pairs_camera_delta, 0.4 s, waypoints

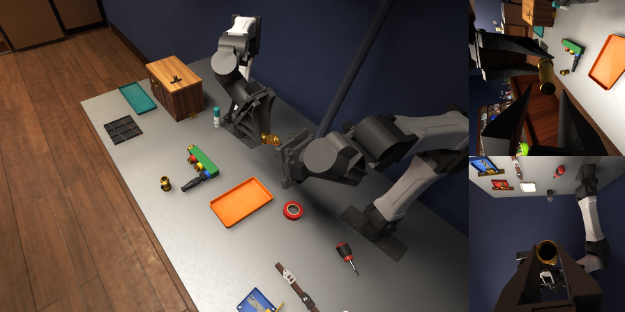R 72 -45 715, 60 79 -12, 70 -45 55, 30. L 117 -23 648, -66 -15 74, 24 89 40, 44. Camera 807, 0 -66 -75

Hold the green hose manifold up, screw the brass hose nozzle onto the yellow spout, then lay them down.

R: rotation rx=+0.0 ry=+0.0 rz=+0.1 grip=-10 | L: position x=-17 y=-9 z=+40 rotation rx=+0.4 ry=-0.5 rz=+1.0
